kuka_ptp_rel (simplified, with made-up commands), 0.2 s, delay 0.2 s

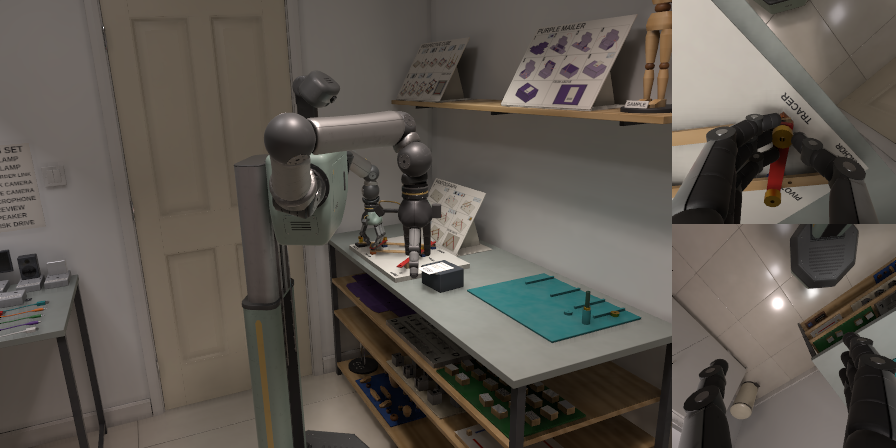R joints 163 60 -142 129 -84 33 55, 378 -346 374, 0 -1 -100, 0 100 -1, 126, tips 0 -75 145, 23 74 147, 0 74 147, -23 74 147. L joints 68 117 -108 93 -52 9 50, 120 706 72, 0 -1 -100, -96 29 0, 19, tips 0 18 144, 23 -12 144, 0 -19 147, -23 -11 145. Torso joints 792. Base. Camera 457 -1538 800, -21 94 -27, 98 20 -5

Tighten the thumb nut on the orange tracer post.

L: PTP_REL {A1 -4.54, A2 -0.21, A3 1.49, A4 0.71, A5 3.45, A6 0.88, A7 -21.63}
L: GRIP(4.2)
L: SET_thumb({thumb_x 0.0, thumb_y 2.9, thumb_z 0.7})
